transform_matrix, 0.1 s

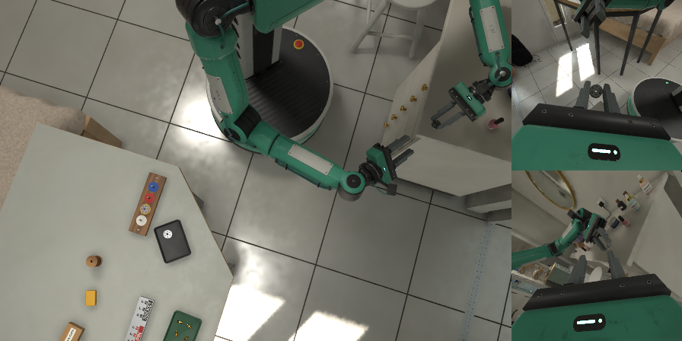R 573 92 916, -7 99 -9, 75 0 -66, 40. L 561 238 865, 6 -89 -45, -97 5 -22, 24. Camera 597 -429 2179, -15 9 -99, 52 85 0
right matrix: 0.656 0.751 -0.074 0.573 0.116 -0.003 0.993 0.092 0.746 -0.660 -0.089 0.916; gripper: 0.040
left matrix: -0.215 -0.975 0.059 0.561 -0.453 0.046 -0.890 0.238 0.865 -0.218 -0.451 0.865; gripper: 0.024

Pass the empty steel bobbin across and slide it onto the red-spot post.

right matrix: 0.709 0.702 -0.068 0.577 0.063 0.033 0.997 0.096 0.703 -0.711 -0.021 0.925
left matrix: -0.295 -0.951 0.094 0.562 -0.334 0.010 -0.943 0.228 0.895 -0.309 -0.320 0.885; gripper: 0.020
